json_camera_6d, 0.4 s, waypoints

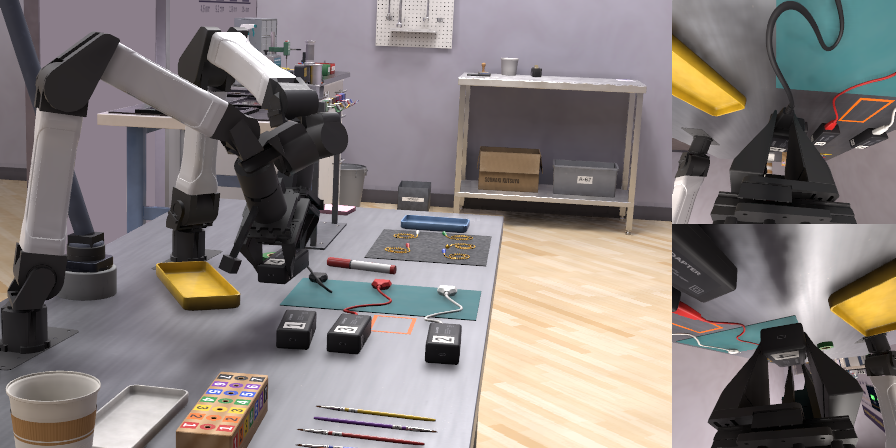R -96 72 1752, 18 67 72, -96 -5 29, 48. L -69 47 1857, -12 96 -24, 96 4 -29, 19. Camera 484, 3 -98 -19
{"right": {"position": [-0.096, 0.072, 1.752], "rotation": [-0.226, 0.744, -0.629, -0.956, -0.047, 0.288], "gripper": 0.048}, "left": {"position": [-0.069, 0.047, 1.857], "rotation": [0.267, 0.267, 0.926, 0.957, 0.044, -0.288], "gripper": 0.019}}

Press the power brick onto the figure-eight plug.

{"right": {"position": [-0.099, 0.074, 1.753], "rotation": [-0.232, 0.744, -0.627, -0.957, -0.061, 0.282], "gripper": 0.038}, "left": {"position": [-0.072, 0.049, 1.858], "rotation": [0.266, 0.258, 0.929, 0.955, 0.058, -0.289], "gripper": 0.009}}
